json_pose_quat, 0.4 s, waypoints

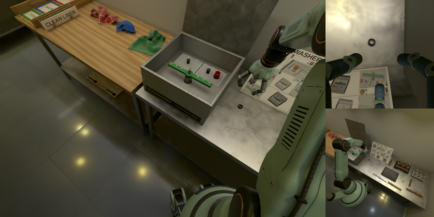R 456 -274 171, 5 -2 -100, 99 14 5, 62, tips 0 -39 146, 33 20 147, -34 19 146. Base. Head -8 58. Camera 40 200 736, 52 -7 -85, -14 -99 0
{"arm": {"position": [0.456, -0.274, 0.171], "rotation": [0.027, 0.655, 0.755, 0.008], "gripper": 0.062, "thumb": [0.000, -0.039, 0.146], "index": [0.033, 0.020, 0.147], "middle": [-0.034, 0.019, 0.146]}, "base": [0.000, 0.000, 0.000], "head": [-0.140, 1.012]}

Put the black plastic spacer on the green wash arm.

{"arm": {"position": [0.443, -0.297, 0.065], "rotation": [-0.004, 0.626, 0.779, 0.003], "index": [0.034, 0.020, 0.146]}}
